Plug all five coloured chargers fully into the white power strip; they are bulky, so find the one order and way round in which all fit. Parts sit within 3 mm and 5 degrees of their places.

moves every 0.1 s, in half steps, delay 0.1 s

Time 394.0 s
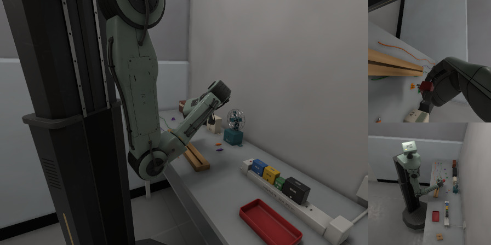C521 R520577453528571565408500540024t520534648i531578650m508578650r487551567e475578365

R558502457500538500500
R557502454500538497500
R556500452500538497500
R556500452498538499500
R554502451498540499500
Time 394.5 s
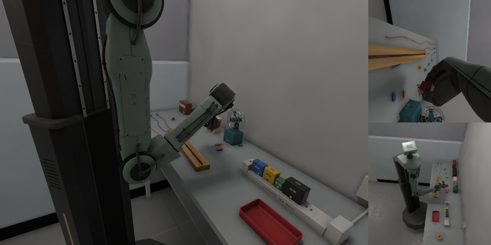C521 R537577440549571551428500570024t520534648i531578650m508578650r487551567e468578361

R554502451498540499500
R553500450498538499500
R551500449500538497500
R551502449500540497500
R551502446500540500500
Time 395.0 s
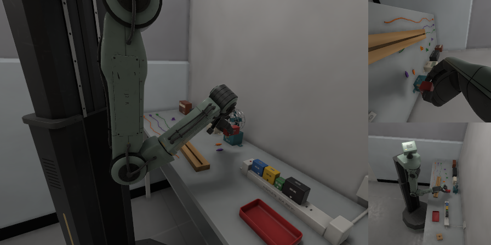C521 R552577425564571530458500591024t520534648i531578650m508578650r487551567e462577360

R549500445500538500500
R549500445498538499500
R548500443498538499500
R545500444498538499500
R543502442498540499500
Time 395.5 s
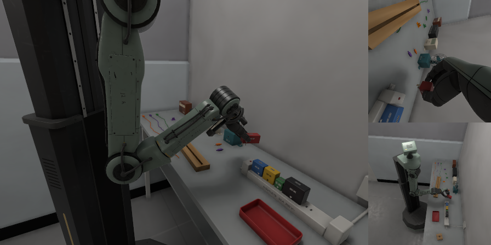C521 R566577409570571506493500600024t520534648i531578650m508578650r487551567e460577360

R545502441498540499500
R543500440498538499500
R543500440498538499500
R541502438498538499500
R540502437498540499500
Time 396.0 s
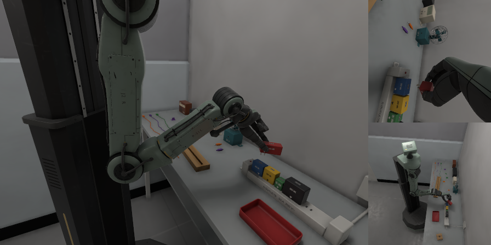C521 R578577391567571480529500596024t520534648i531578650m508578650r487551567e461577361

R540500437498540499500
R538500436498538499500
R537502435499538502500
R535502433497538500500
R535502433498538499500
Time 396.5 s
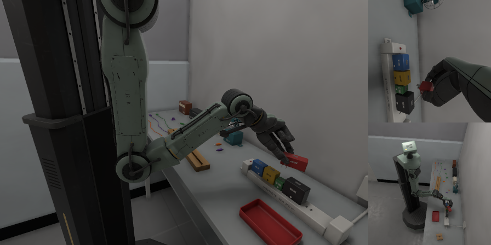C521 R588577372555571457561500579024t520534648i531578650m508578650r487551567e467578362

R535504433498538499500
R532508434497538500500
R526512442497534500500
R523516452500528500500
R516518467500522500500
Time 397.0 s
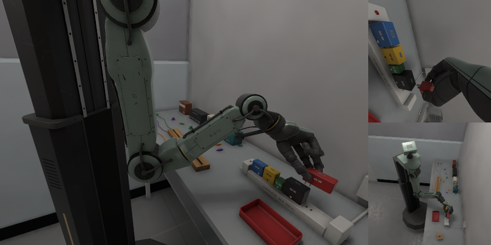C521 R595579354538571441584500554024t520534648i531578650m508578650r487551567e475578363

R508518481498516499500
R505514491498510499500
R501510498
R502504501
hold
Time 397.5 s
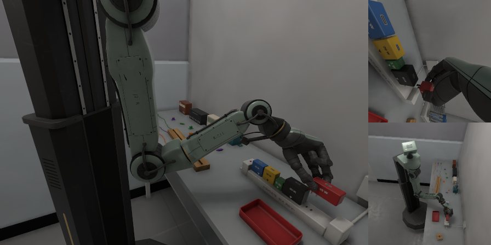C521 R597583350532571437589500545024t520534648i531578650m508578650r487551567e477578363

R500500500
hold
R500502500
R499514502498500499500
R499528502497498498500
R499534502
R497534500
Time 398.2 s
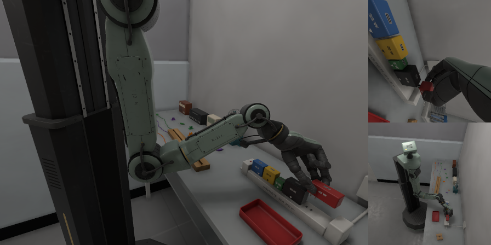C521 R597586350533570436589500546024t520534648i531578650m508578650r487551567e475578363

R500534500t501526492m499487495r499501500
R500534500
R500526500
R500516500
R500514500501502498500
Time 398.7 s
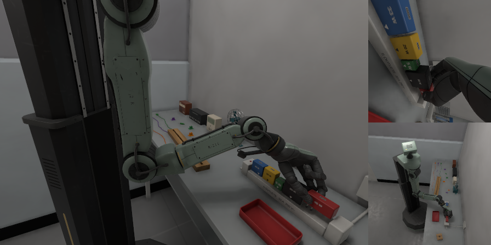C521 R597595350533570436589500546024t519534648i531578650m508578650r486552567e471578363

R497516500
R497510500
R500506500500500500500
hold
hold
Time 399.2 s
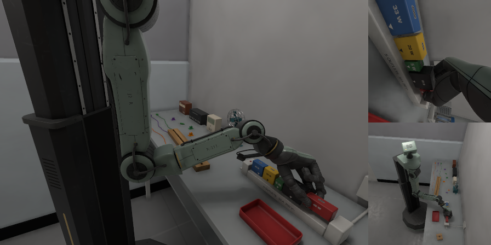C521 R597597350533570436589498545024t518534648i531577650m507578650r486552567e470578363

R498514499502504497500
R497524498504506495500t504526491m500487494
R496530499504508495500
R497530498504508495500
R497528498t507525492
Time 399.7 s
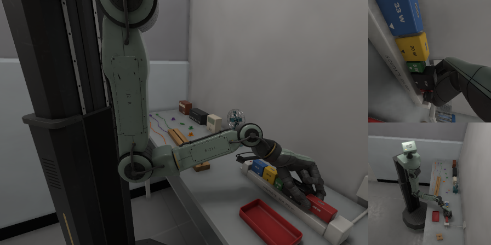C521 R597599350534569436591494541024t516535648i530577649m508578649r486552567e468578362

hold
R498520499500500503500t508526492m499487495
hold
R500518497t506519495i499491498m500490497
R500508497t503506499i500497499m500496499
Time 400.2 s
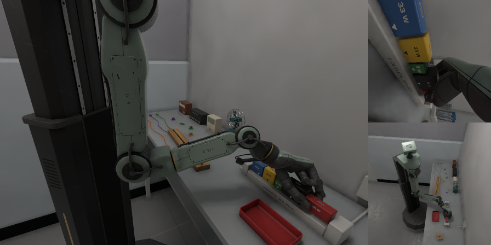C521 R596600350534569436591491540024t513535647i530577649m507579649r486552567e467578362

R498500496t501500500i500501500m501500500
R500498497t501499500
Rt500499500m500500499
Ri500501500m500501500
Rt500497500i500503500m500503500
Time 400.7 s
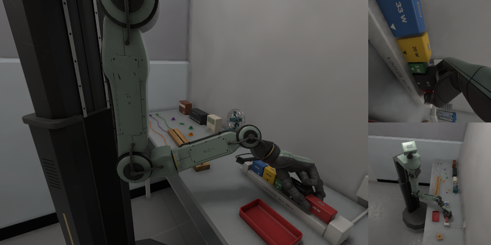C521 R596600350533570436591493540028t514533648i531579650m508580650r486552567e467578362

Rt502494500i500506500m500505500r500499503
Rt504495500m500505500r500499506
R500498500502500501500t504497501i500503500m500502500r501499506
R501490498509500505500t503499501r501499507
R502480497518500509500r500499506
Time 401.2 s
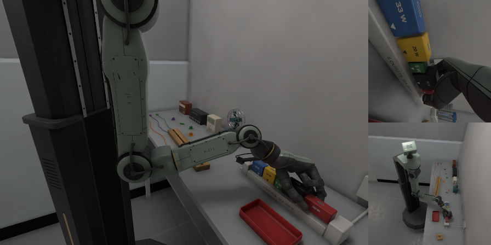C521 R596600350533570437592493540039t517527648i531585650m508586649r486550573e468578362

R502472494524500514500t501500500r500498505
R502468494530500517500t501500500
R504466495532498518500
R508468496532498518500
R516474500532500518500
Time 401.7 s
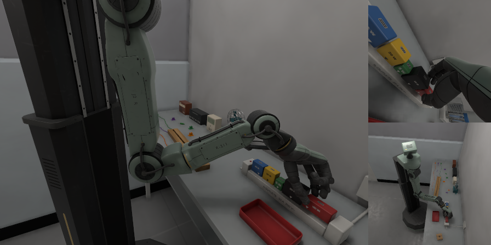C521 R596593350523586455592495539039t519527649i531585650m508586649r487548580e478578363

R523480500532500518500
R530488501531498519500
R530496501530498517500
R524504502527500514500
R517510501521500512500
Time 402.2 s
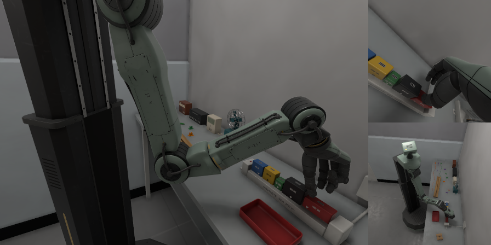C521 R602590351508598483592499540039t519527649i531585650m508586649r487548580e498574358

R510516500512500507500
R503522500
R496526502
R493536502
R496546502
